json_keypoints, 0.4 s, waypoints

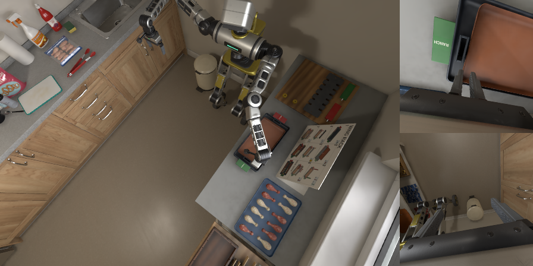R 308 -458 283, 0 0 -100, 0 -100 0, 110. L 538 468 55, -1 0 -100, -100 6 1, 16. Base. Camera 858 397 1281, -21 -26 -94, -58 81 -9
{"right": {"points": [308.0, -458.2, 402.6, 308.1, -393.4, 282.5, 308.0, -523.4, 282.7]}, "left": {"points": [539.0, 467.6, 174.8, 520.6, 469.2, 54.9, 556.1, 467.2, 54.7]}, "base": [0.0, 0.0, 0.000]}

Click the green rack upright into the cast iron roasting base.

{"right": {"points": [307.8, -458.0, 402.1, 308.0, -393.1, 282.1, 307.9, -523.1, 282.2]}, "left": {"points": [400.3, 519.2, 222.6, 379.3, 509.7, 103.5, 413.2, 520.5, 102.0]}}
